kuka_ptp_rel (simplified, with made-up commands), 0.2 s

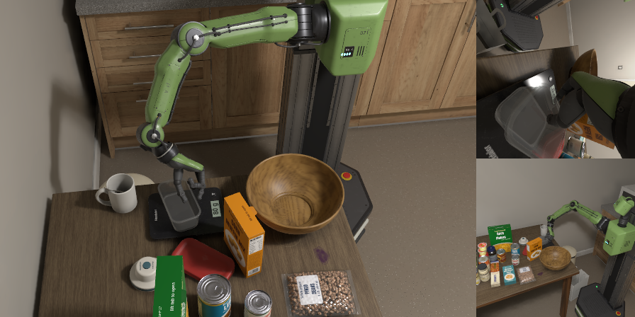R joints -53 105 67 61 -5, 425 -531 67, 64 3 -77, -27 95 -19, 16, tips 15 25 124, 15 69 125, 6 43 74, -10 40 66. Torso joints 609. Camera 1406 -569 1255, -68 12 -72, 15 99 2

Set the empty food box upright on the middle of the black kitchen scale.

PTP_REL {A1 0.38, A2 -0.51, A3 -2.51, A4 5.83, A5 0.03}
GRIP(16.0)
